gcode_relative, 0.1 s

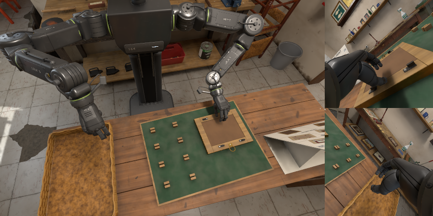R 555 -172 285, 0 0 -100, 95 30 0, 30, tips 13 18 104, 20 61 105, 5 60 105, -8 33 56, -17 33 50. L 471 338 58, 47 6 -88, -86 -18 -47, 30, tips 12 -17 105, 20 -60 105, 5 -60 105, -8 -34 56, -18 -33 50. Base. Camera 795 1 808, -49 6 -87, 14 99 -1

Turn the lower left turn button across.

T1 G91 G1 X0.0 Y0.0 Z0.0 A0.0 B0.0 C0.0 S29.4
T2 G91 G1 X3.3 Y0.6 Z5.8 A0.0 B0.0 C0.0 S29.9
